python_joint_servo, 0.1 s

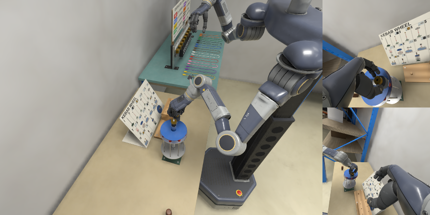R joints 85 67 -34 108 116 -102 -1, 332 -293 1371, 0 42 -91, 79 55 26, 56, tips 15 11 124, 24 82 125, 7 82 126, -10 40 66, -21 39 60. L joints 31 43 -88 106 8 -95 77, 452 61 1057, 0 -2 -100, -98 -22 0, 31, tips 15 -24 124, 24 -70 126, 6 -70 125, -10 -40 66, -22 -39 60. Torso joints 781. Base. Camera 474 711 1753, 7 -71 -71, -100 -6 -4
right.servo_j([1.478, 1.173, -0.593, 1.893, 2.031, -1.777, -0.019])
right.gripper.move(0.056)
right.move_thumb(0.015, 0.011, 0.124)
right.move_index(0.024, 0.082, 0.125)
right.move_middle(0.007, 0.082, 0.126)
right.move_ring(-0.010, 0.040, 0.066)
right.move_little(-0.021, 0.039, 0.060)
left.servo_j([0.533, 0.757, -1.536, 1.857, 0.144, -1.660, 1.338])
left.gripper.move(0.031)
left.move_thumb(0.015, -0.024, 0.124)
left.move_index(0.024, -0.070, 0.126)
left.move_middle(0.006, -0.070, 0.125)
left.move_ring(-0.010, -0.040, 0.066)
left.move_little(-0.022, -0.039, 0.060)
torso.move(0.781)
base.move(0.000, 0.000, 0.000)

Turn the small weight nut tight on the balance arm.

right.servo_j([1.479, 1.173, -0.593, 1.896, 2.032, -1.776, -0.016])
right.move_middle(0.007, 0.083, 0.126)
left.servo_j([0.514, 0.754, -1.532, 1.849, 0.130, -1.688, 1.358])
left.move_little(-0.021, -0.039, 0.060)
